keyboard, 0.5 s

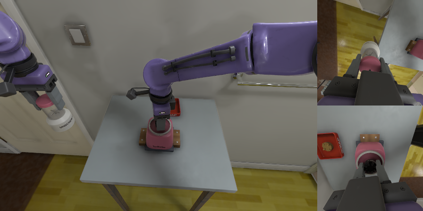R 5 452 344, 0 100 0, 11 0 -99, 35. L -325 338 324, 0 100 0, 100 0 1, 52. Base. Camera 564, 0 73 69, 100 0 0

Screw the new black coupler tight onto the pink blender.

R> q60 z11 L> x10
